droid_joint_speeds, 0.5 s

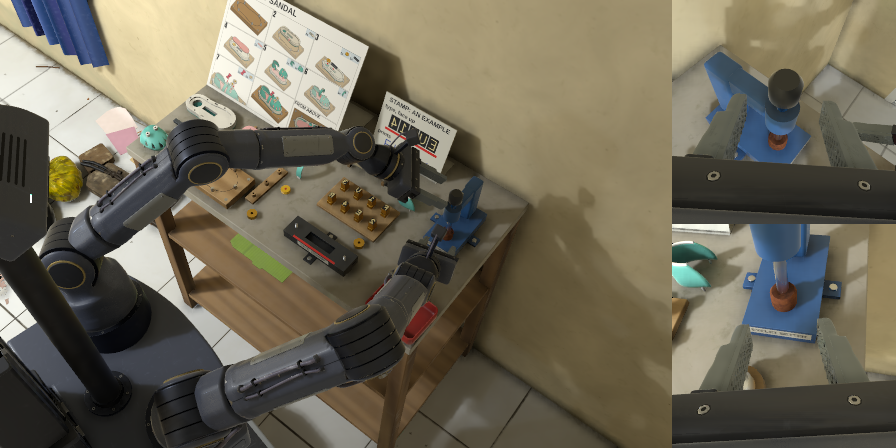R joints 19 47 17 92 137 6 -2, 678 -187 77, 75 33 -57, 41 -91 0, 50. L joints -35 63 -26 57 58 27 114, 719 -133 186, 58 -59 -56, -71 -71 0, 56. Torso joints 489. Base. Camera -33 -665 1354, 38 43 -82, 76 -65 0

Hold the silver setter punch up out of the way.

[0.00, 0.00, 0.00, 0.00, 0.00, 0.00, 0.00, 0.55, 0.02, 0.25, -0.09, -0.37, -0.06, 0.09, 0.23, 0.49, 0.000, 0.000, 0.000, 0.000]
